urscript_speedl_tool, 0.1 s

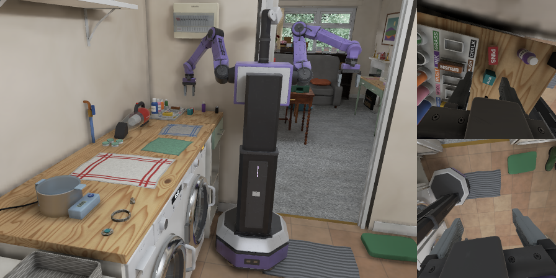R 849 299 1876, 0 100 0, 99 0 -11, 94. L -138 457 2311, -1 100 0, 98 1 -18, 52. Base. Camera 1509, 0 33 94, 100 -1 0

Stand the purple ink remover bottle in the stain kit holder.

speedl(in_tool([0.000, 0.000, 0.000, 0.00, 0.00, 0.00]), a=5) # right
rq_move(0) # right
speedl(in_tool([0.063, 0.176, 0.055, 0.07, 0.02, 0.09]), a=5) # left
rq_move(114) # left
set_base([0.000, 0.000, 0.00])
